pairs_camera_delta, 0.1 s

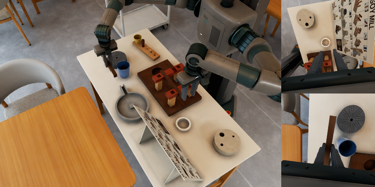R -201 -184 1526, 1 57 82, 88 -39 26, 19. L 220 7 1127, 3 59 80, -87 42 -27, 38. Base. Camera 1258, -4 -59 -81

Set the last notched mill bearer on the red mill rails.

R: position x=+82 y=-1 z=-41 rotation rx=+1.1 ry=-0.4 rz=-0.4 grip=-19 | L: position x=+0 y=+0 z=+0 | base forward=+0 left=+0 turn_left=+0.0
